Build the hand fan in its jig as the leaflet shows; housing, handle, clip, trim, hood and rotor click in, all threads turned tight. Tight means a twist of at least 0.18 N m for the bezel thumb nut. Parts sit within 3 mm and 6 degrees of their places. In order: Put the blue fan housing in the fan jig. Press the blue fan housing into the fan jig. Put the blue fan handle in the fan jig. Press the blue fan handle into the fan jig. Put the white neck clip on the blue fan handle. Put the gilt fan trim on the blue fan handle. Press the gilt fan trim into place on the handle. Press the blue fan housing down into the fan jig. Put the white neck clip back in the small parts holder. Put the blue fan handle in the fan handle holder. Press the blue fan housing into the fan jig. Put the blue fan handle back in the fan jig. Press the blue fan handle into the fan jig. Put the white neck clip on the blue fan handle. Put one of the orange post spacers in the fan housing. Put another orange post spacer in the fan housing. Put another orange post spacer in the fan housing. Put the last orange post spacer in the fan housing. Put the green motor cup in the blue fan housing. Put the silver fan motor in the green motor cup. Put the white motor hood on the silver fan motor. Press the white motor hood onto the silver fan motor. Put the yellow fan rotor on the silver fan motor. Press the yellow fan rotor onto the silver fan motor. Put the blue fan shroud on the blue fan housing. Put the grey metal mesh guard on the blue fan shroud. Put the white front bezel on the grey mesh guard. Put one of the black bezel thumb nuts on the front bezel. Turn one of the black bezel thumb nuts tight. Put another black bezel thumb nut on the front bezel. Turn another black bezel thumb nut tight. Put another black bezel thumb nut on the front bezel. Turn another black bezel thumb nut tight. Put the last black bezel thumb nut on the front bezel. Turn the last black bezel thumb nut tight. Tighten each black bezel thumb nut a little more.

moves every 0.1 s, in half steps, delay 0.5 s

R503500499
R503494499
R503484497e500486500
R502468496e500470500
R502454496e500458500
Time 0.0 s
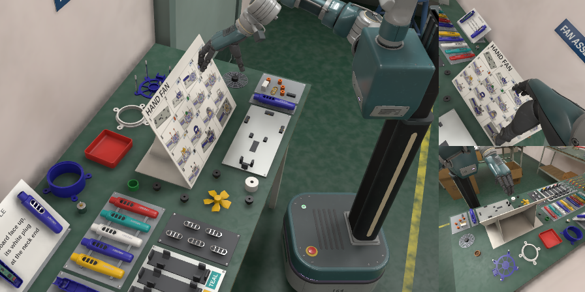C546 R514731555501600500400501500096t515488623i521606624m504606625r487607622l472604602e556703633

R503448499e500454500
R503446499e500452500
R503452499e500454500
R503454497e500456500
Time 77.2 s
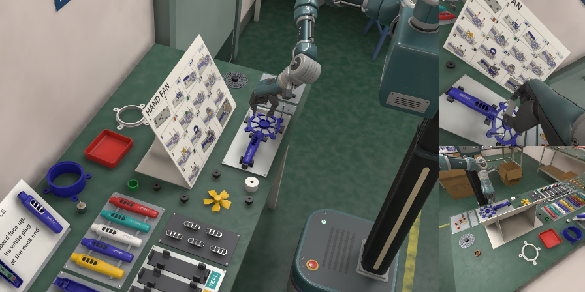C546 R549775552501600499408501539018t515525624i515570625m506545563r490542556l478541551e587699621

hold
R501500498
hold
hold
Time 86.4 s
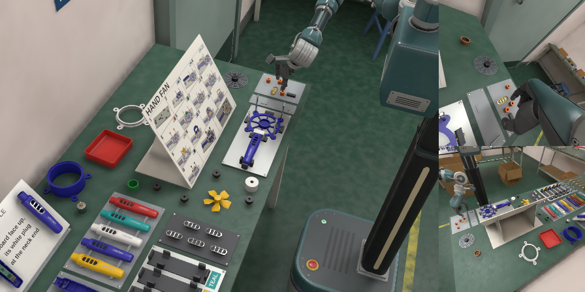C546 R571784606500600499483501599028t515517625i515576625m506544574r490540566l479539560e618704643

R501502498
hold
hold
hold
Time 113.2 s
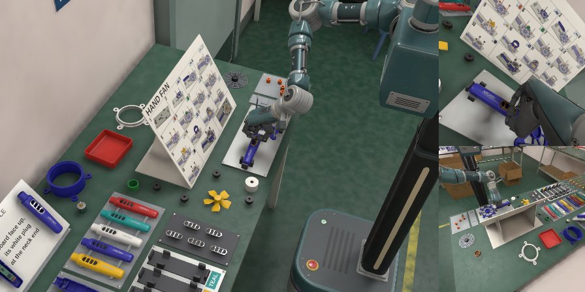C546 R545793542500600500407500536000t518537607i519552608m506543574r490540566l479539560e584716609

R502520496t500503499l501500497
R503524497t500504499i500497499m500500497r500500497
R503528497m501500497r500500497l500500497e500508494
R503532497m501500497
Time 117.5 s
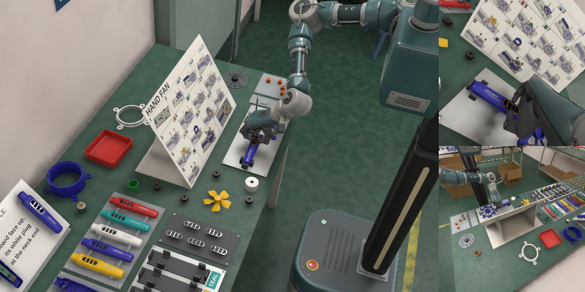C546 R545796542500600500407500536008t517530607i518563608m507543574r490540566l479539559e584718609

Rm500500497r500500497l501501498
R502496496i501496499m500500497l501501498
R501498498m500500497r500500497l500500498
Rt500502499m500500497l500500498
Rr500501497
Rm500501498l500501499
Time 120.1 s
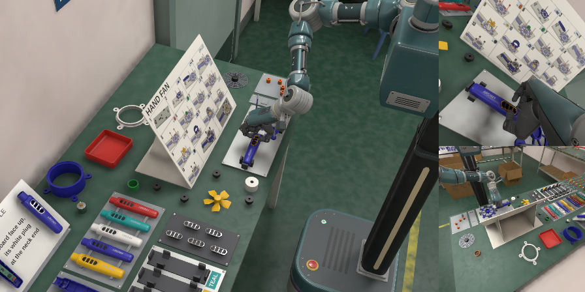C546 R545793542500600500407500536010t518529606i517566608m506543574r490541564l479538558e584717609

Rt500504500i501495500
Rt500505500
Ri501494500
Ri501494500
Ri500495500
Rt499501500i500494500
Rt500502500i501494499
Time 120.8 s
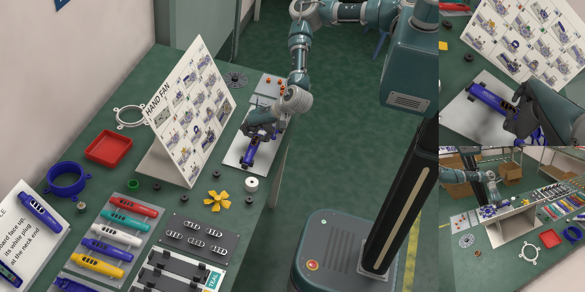C546 R545793542500600500407500536007t518531606i518563608m507543574r490541566l478539559e584716610

Rt500503500i501495499
Rt500504500
Rt500504500
R501502498t500504500
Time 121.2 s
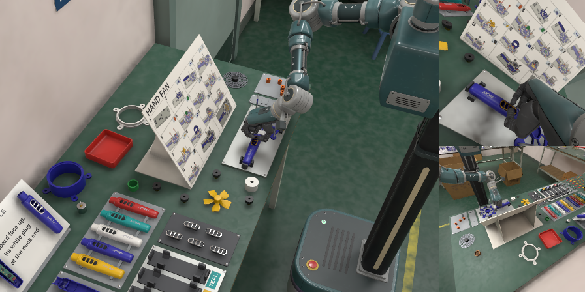C546 R545793542500600500407500536001t518534606i519556608m507543574r490541566l478539559e584716610

R501510498t500505500e498500499
R501516498t500501499e499504497
R501518498t500502498i500497498m500500498r500500499l501501499e499504497
R501518498m500500497r500500497l501501498e502508496
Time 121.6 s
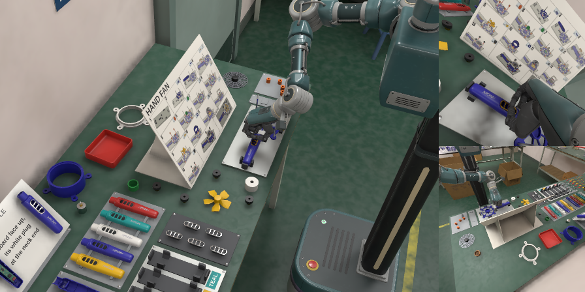C546 R545793542500600500407500536000t518538607i519551608m507543574r490541566l478539559e584716610

R503524497t501504498i501496498m500500497l501500497
R503528497m500500497r500500497l500500497
R503534497m500500497r500500497
R503536497i500497501m500500497r500500497l500500498
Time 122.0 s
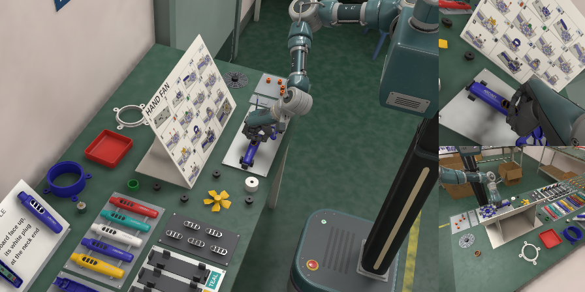C546 R545795542500600500407500536000t517540607i519552608m507543574r490541566l478539559e584717609

Rm500500497r500500497l500501498
hold
Rm500500497r500501498l500501498
hold
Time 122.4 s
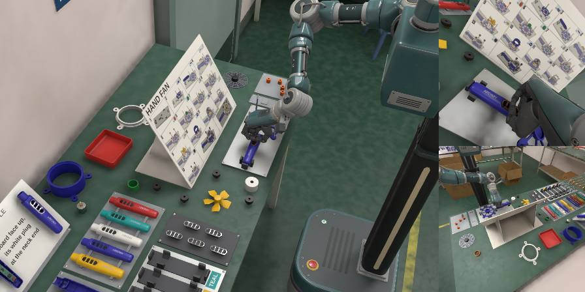C546 R545796542499600500407499536000t517540604i520551605m507543570r490541562l479539556e584717609

hold
R506524500m500501499r499501499l500501499
R506514500
R506508500
R507506499
R507506499i500497500
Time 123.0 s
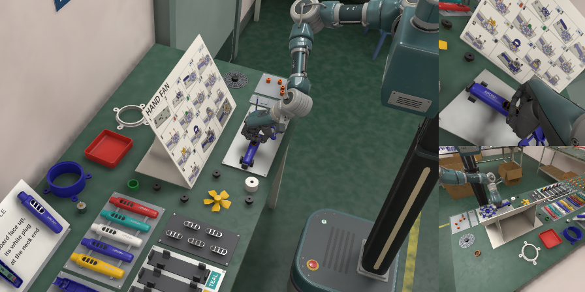C546 R544796542498600499407498536000t517540603i520550604m507543565r490541558l478540553e584718609

hold
hold
Rt500502499i500498499m500500501r500500501l500500501
Rt500497501i499504501m500501503r500499504l500500502
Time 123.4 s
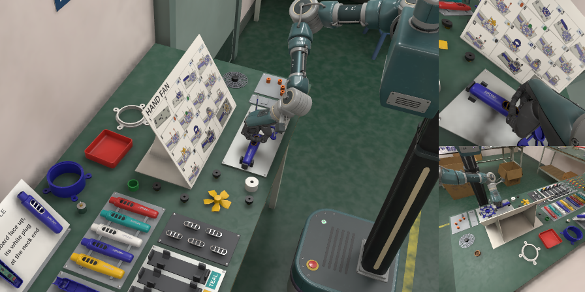C546 R544796542499600499407500536000t517540605i520550606m507544564r490542557l478541552e584718609

Rt500491501i498511501m500499504l501498505
Rt500489503i498513502m499499508r500499507l501498506
R502506501t500489503i498513502
Rt500491502i498510502m500500505r500499503l500499503
Ri499505501r500500501
Rt501493502i500499500m500500501r500500501
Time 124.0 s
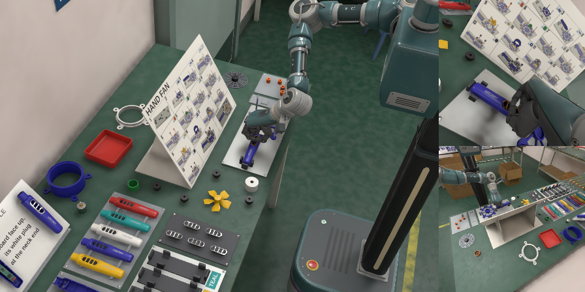C546 R545795542500600500407500536000t517540605i519551606m507544565r490542559l478541553e584718609

R501500498t500499501
R501492498t500503500
hold
R501500498
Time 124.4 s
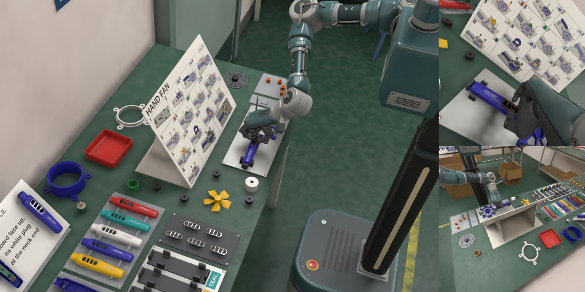C546 R545796542500600500407500536008t517531605i517566608m506543573r490540565l478539559e584718609

hold
hold
hold
Rt500503499i501495500
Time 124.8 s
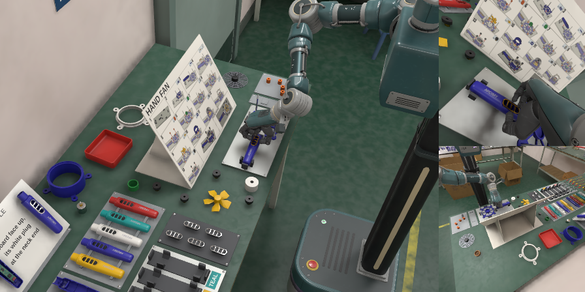C546 R545796542500600500407500536013t517527607i517565608m506543574r490540566l478539560e584718609

hold
Rt500503500i500495500
Rt500498500i500499500
Rt500501499i500497498m500500499r500500499l501501499
Rt501502498m500500497r500500497l501501497
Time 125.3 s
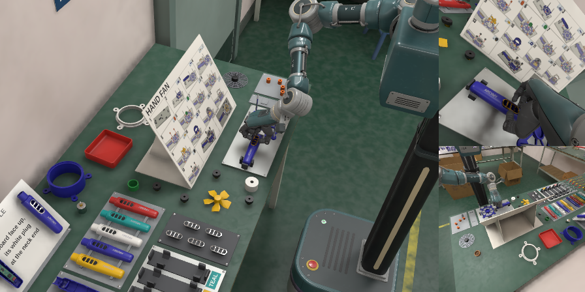C546 R545796542500600500407500536010t517529607i517565608m506543574r490540566l478539560e584718609

Rt501503498i501496498m500500497
R502498496t500503499m500500497r500500497l501500497
R502496496i501496499m500500497r500500497l500500498
Rm500500497l500500498
Rm500500497r500500497l500500498
R501498498i500495498m500500497l500501498
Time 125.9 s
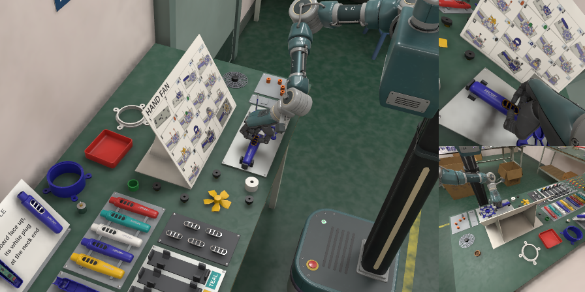C546 R545796542500600500407500536006t518531606i518561607m506543573r490540565l479539558e584718609

hold
Rm500501498r500501498l500501498
hold
hold
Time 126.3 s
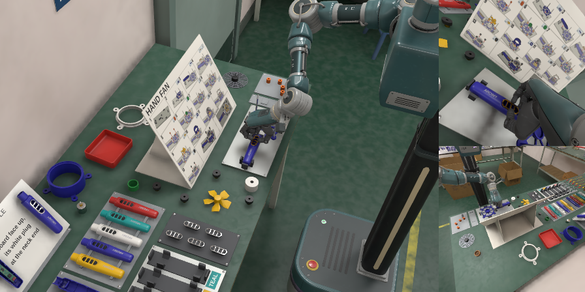C546 R545796542500600500407500536005t518532606i518561608m506543569r490540561l479540555e584718609

Rt500501499i500498499
Rt500500499i500499500m500499501r500500501l500500501
Rt500499500i500501500
Rt500498500i500502500
Rt500497501i500503500
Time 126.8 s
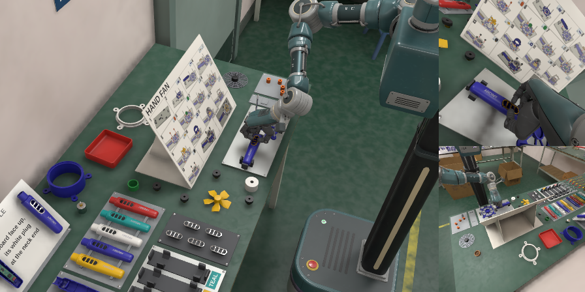C546 R545795542500600500407500536006t517532606i518561608m506544566r490541558l478541553e584718609

Ri500504499m500500503r500500502l500500502
Rm500500506r500499504
Rm500500506r500499504l501498503
R501496498m500500505r500500504l501498503
R501492498r500500502l501499503
R501488498r500500502e497488503
R502490496i500499500r500500502l500500502e495486502
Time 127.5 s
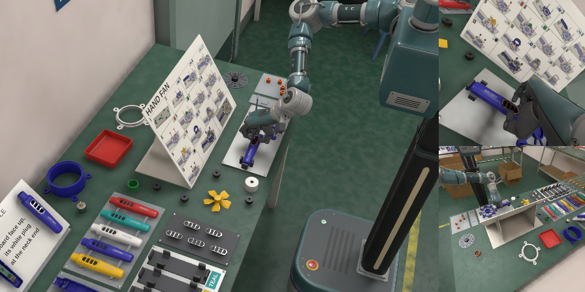C546 R545795542500600500407500536010t517529607i518565608m506543568r490541560l478541554e584718609

R502494496e497492501
hold
R503498499
hold
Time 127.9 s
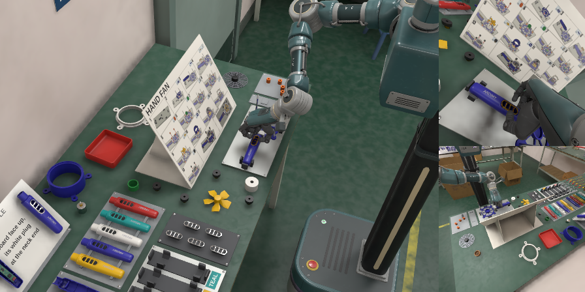C546 R545794542500600500407500536011t517529607i518566607m506543574r490540564l479539558e584717609

hold
hold
Rt500505499i500496500
hold
Ri500496501
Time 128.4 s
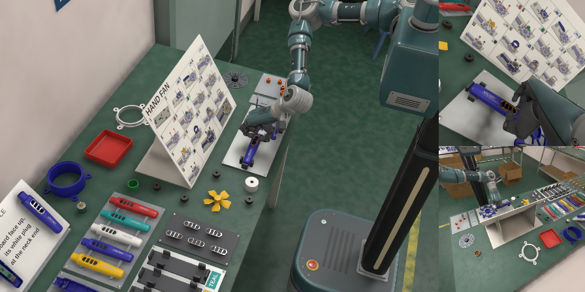C546 R545793542500600500407500536010t517529607i518565607m506543574r490540566l478539559e583716609

Rt500502500i500495500
Ri501495500
Rt500502501i501495500
Rt500502500i501495500
Rt500503500i500495500
Rt500503500i500495500
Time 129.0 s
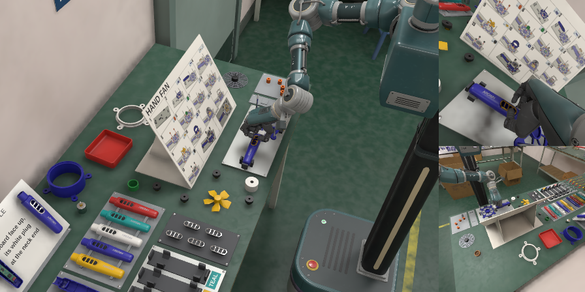C546 R545793542500600500407500536004t518533606i518561608m506543574r490540566l478539559e583716609

Rt500503500
R501504498t500503500
R501512498t500504499i500499499
R501516498t500505499
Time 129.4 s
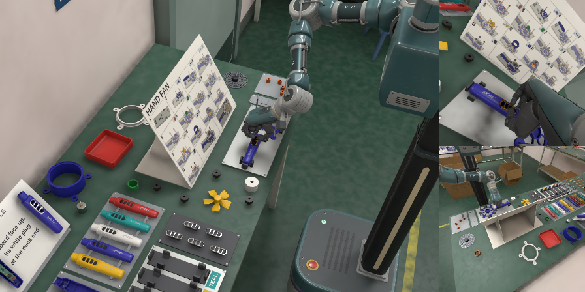C546 R545793542500600500407500536000t517535607i519555608m506543574r490540566l478539559e583716609

R501518498t501502498i501497498r500500499
R502520496m500500498r500500497l501501498
R502526496t501503498i501496498m500500497
R503530497m500500497r500500497l501500497
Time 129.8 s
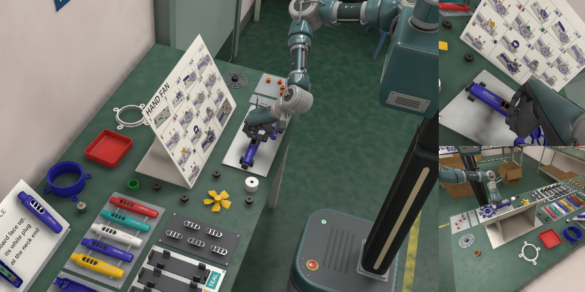C546 R545793542500600500407500536000t517538607i519551609m506543574r490540566l478539559e583716609

R503534497m500500497r500500497l500500498
R505536498i500497501m500500497r500500497l500500498
Rm500500497r500500497l500500498
Rm500500497l500501498
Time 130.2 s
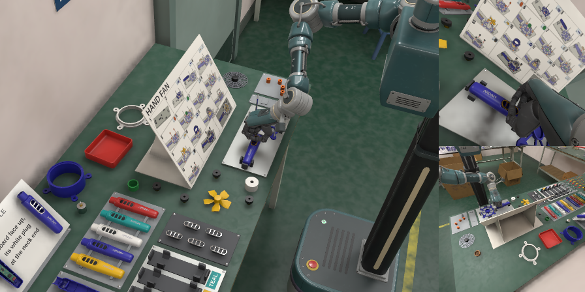C546 R545795542499600500407499536000t518540605i520551606m506543573r490540565l479539559e584717609

Rm500500497r500501498l500501498
Rm500501498l500501498
hold
Rm500501499r499501499
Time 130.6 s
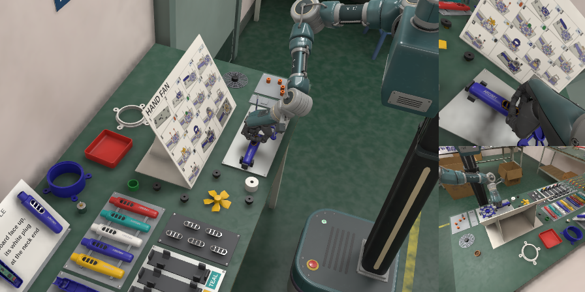C546 R544796542498600499407499536000t518539603i520550604m506543569r490540561l479540556e584718609

R505528498
R505518498
R505512498
R505506498r500501499e496496498
R505506498
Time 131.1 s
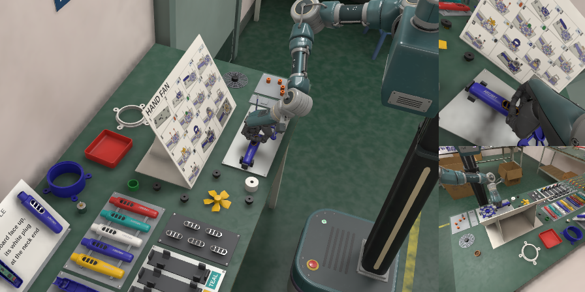C546 R544796542498600499407499536000t517539603i520550604m506544565r490541558l478541552e584718609

hold
hold
Rt500502500i500499500r500500501
Rt500497501i499505501m500499504r500498503l501499503
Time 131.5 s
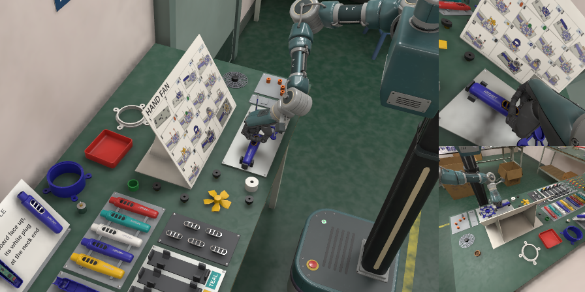C546 R544796542499600499407500536000t517539605i520550606m506545565r490542558l478541552e584718609

R505508498t500492502i498512501m500501505r500497504l500499503
Rt500490502i498514502m500500505r500500505l500499506
Rt500489502i498513502r500500504
Rt500490502i498510502m500500502r500500504l501499504
Rt500492502i499503500m500499504r500499503l501500501
Rt500493503i500499500l500500501
